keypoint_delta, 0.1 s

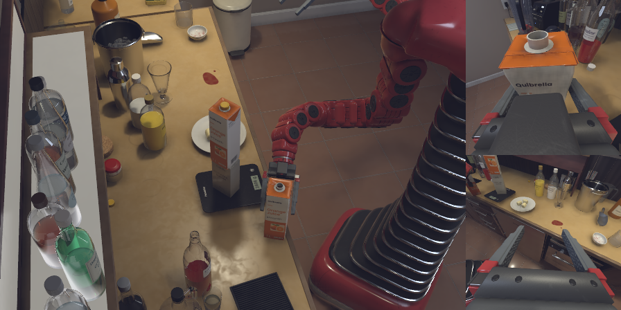R 219 1245 1825, -70 46 -55, -62 -1 79, 80. L 136 1379 987, -13 41 -90, -99 0 15, 80. Camera 1522, 0 75 66, 100 0 0

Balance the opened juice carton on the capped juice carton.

R500500500500500500500500500 L500501500508499499492499501
